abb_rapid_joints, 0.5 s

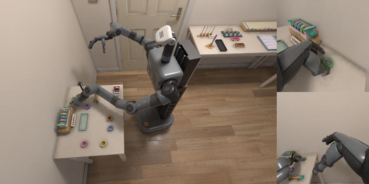R joints -11 57 41 122 -99 60 -132, 495 -325 287, 48 64 -61, 87 -45 21, 96, tips 17 -13 122, 29 106 123, 6 107 125, -18 107 121. L joints 59 8 -53 56 9 -61 123, 771 -61 29, 40 -51 -76, -70 -70 10, 37, tips 17 -10 123, 27 -82 125, 6 -43 74, -13 -40 66. Torso joints 606. Base. Camera 439 606 1105, -16 -48 -86, -96 27 3
T_ROB_R: MoveAbsJ [-11.1,57.3,40.9,121.5,-99.4,59.7,-131.7], vmax, fine, tool0;
T_ROB_R: g_MoveTo 96.0;
T_ROB_R: Set_thumb [16.8,-12.7,121.9];
T_ROB_R: Set_index [29.1,105.9,123.5];
T_ROB_R: Set_middle [5.6,107.0,124.6];
T_ROB_R: Set_ring [-18.0,106.8,121.1];
T_ROB_L: MoveAbsJ [58.8,7.6,-52.7,55.7,9.1,-61.0,122.8], vmax, fine, tool0;
T_ROB_L: g_MoveTo 36.6;
T_ROB_L: Set_thumb [16.9,-9.9,123.5];
T_ROB_L: Set_index [26.8,-82.5,125.0];
T_ROB_L: Set_middle [5.6,-43.3,74.5];
T_ROB_L: Set_ring [-13.1,-40.1,66.3];
Set_torso [606.3];
Set_base [0.0,0.0,0.0];

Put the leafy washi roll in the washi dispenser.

T_ROB_R: MoveAbsJ [-11.1,57.3,40.9,121.4,-99.4,59.7,-131.7], vmax, fine, tool0;
T_ROB_L: MoveAbsJ [61.0,3.9,-54.0,47.5,9.0,-56.8,124.0], vmax, fine, tool0;
T_ROB_L: g_MoveTo 9.4;
T_ROB_L: Set_thumb [16.9,-18.2,123.6];
T_ROB_L: Set_index [25.6,-69.8,124.7];
T_ROB_L: Set_middle [5.6,-43.3,74.6];
T_ROB_L: Set_ring [-13.2,-40.1,66.4];
